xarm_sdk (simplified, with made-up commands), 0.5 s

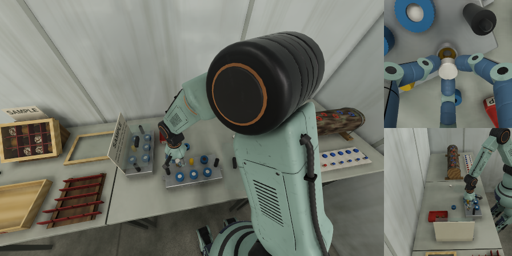R 371 179 912, 0 0 -100, 91 42 0, 19, tips 0 -18 146, 15 9 146, -15 9 146. Base. Camera 49 190 1519, 63 -17 -75, -25 -97 0
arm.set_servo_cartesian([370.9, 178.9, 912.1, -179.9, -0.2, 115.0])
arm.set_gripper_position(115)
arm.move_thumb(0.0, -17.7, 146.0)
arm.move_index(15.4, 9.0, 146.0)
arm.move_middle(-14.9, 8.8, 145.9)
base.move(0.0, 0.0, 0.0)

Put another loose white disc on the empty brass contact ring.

arm.set_servo_cartesian([371.4, 177.6, 898.8, -179.5, -0.4, 115.5])
arm.set_gripper_position(28)
arm.move_thumb(0.0, -11.4, 143.4)
arm.move_index(7.1, 3.6, 141.7)
arm.move_middle(-6.8, 4.3, 142.0)
base.move(-0.2, 0.1, 0.0)
